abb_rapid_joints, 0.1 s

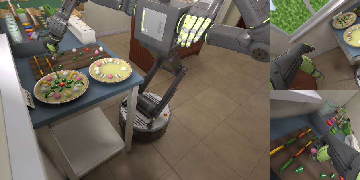R joints 109 26 -124 76 82 -93 125, 579 -279 900, 0 -2 -100, 17 -99 2, 9, tips 15 29 125, 16 62 126, 6 43 71, -10 40 62, -21 40 56. L joints 113 77 -51 128 104 -112 53, 298 307 1145, 0 0 -100, -100 0 0, 96, tips 15 12 123, 21 -106 124, 4 -106 125, -13 -107 122, -28 -104 102. Torso joints 338. Base. Camera 809 503 1339, -57 -47 -68, -69 72 8
T_ROB_R: MoveAbsJ [108.8,26.1,-123.5,75.5,81.9,-92.6,125.2], vmax, fine, tool0;
T_ROB_R: g_MoveTo 9.2;
T_ROB_R: Set_thumb [15.1,28.6,124.6];
T_ROB_R: Set_index [15.7,62.2,125.7];
T_ROB_R: Set_middle [6.5,43.4,70.6];
T_ROB_R: Set_ring [-9.9,40.0,62.4];
T_ROB_R: Set_little [-21.0,39.6,56.3];
T_ROB_L: MoveAbsJ [113.1,76.6,-51.0,127.6,103.6,-112.0,52.6], vmax, fine, tool0;
T_ROB_L: g_MoveTo 96.0;
T_ROB_L: Set_thumb [15.1,12.0,123.1];
T_ROB_L: Set_index [21.1,-105.7,124.2];
T_ROB_L: Set_middle [4.0,-106.2,125.3];
T_ROB_L: Set_ring [-12.5,-106.9,121.5];
T_ROB_L: Set_little [-28.1,-104.4,102.2];
Set_torso [338.5];
Set_base [0.0,0.0,0.0];

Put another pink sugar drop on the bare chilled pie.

T_ROB_R: MoveAbsJ [110.7,26.7,-122.6,76.8,82.2,-94.1,124.0], vmax, fine, tool0;
T_ROB_R: g_MoveTo 0.0;
T_ROB_R: Set_thumb [15.9,35.1,123.6];
T_ROB_R: Set_index [16.6,56.8,124.7];
T_ROB_R: Set_middle [6.4,43.3,68.9];
T_ROB_R: Set_ring [-9.9,41.0,60.4];
T_ROB_R: Set_little [-21.0,40.6,54.3];
